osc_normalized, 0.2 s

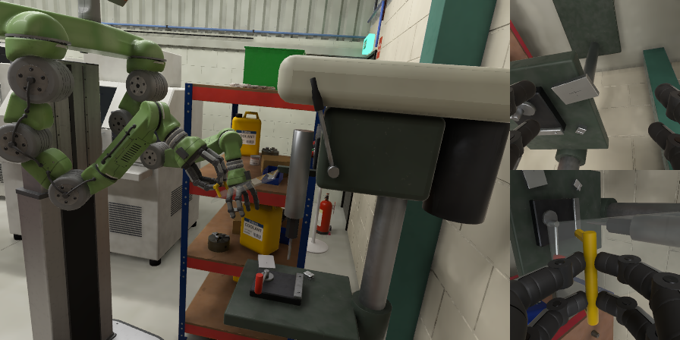R 503 -25 306, 76 14 -64, 63 11 77, 4, tips 18 -13 147, 18 7 145, -18 7 145, -18 -13 146. L 504 191 146, 37 -12 -92, 9 99 -10, 96, tips 18 56 147, 18 -56 146, -18 -56 146, -18 56 146. Camera 880 -780 560, -33 91 -25, 93 36 8

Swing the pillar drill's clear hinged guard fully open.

[-0.017, -0.001, 0.204, -0.001, 0.019, -0.001, 1.00, 0.000, -0.006, 0.005, 0.000, 0.000, 0.000, 0.000, 0.000, 0.000, 0.000, -0.004, 0.007, 0.011, -0.048, -0.060, 0.047, -0.031, -0.145, -0.52, 0.000, 0.000, 0.000, 0.000, 0.000, 0.000, 0.000, 0.000, 0.000, 0.000, 0.000, 0.000]
